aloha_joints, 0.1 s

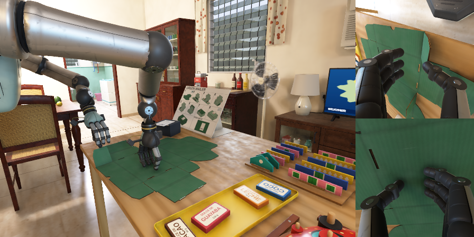R joints 82 13 -111 85 -67 -6 68, 503 -44 19, 0 -1 -100, -7 100 -1, 36, tips 0 -29 144, 23 25 145, 0 25 145, -23 25 145. L joints 67 71 -98 130 -42 -6 54, 358 152 92, 6 -56 -83, -9 82 -56, 34, tips 0 24 143, 23 -28 147, 0 -28 147, -23 -28 147. Torso joints 766. Base. Camera 151 -751 411, 55 80 -25, 82 -58 -4
[1.172, 1.231, -1.704, 2.268, -0.726, -0.105, 0.948, 0.27, 0.000, 0.024, 0.143, 0.023, -0.028, 0.147, 0.000, -0.028, 0.147, -0.023, -0.028, 0.147, 1.437, 0.221, -1.940, 1.476, -1.171, -0.098, 1.190, 0.29, 0.000, -0.029, 0.144, 0.023, 0.025, 0.145, 0.000, 0.025, 0.145, -0.023, 0.025, 0.145, 0.766, 0.000, 0.000, 0.000]

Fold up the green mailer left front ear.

[1.205, 1.252, -1.687, 2.297, -0.783, -0.104, 0.980, 0.34, 0.000, 0.032, 0.147, 0.023, -0.028, 0.147, 0.000, -0.028, 0.147, -0.023, -0.028, 0.147, 1.421, 0.222, -1.946, 1.467, -1.152, -0.101, 1.183, 0.31, 0.000, -0.029, 0.145, 0.023, 0.028, 0.147, 0.000, 0.028, 0.146, -0.023, 0.028, 0.146, 0.765, 0.000, 0.000, -0.001]
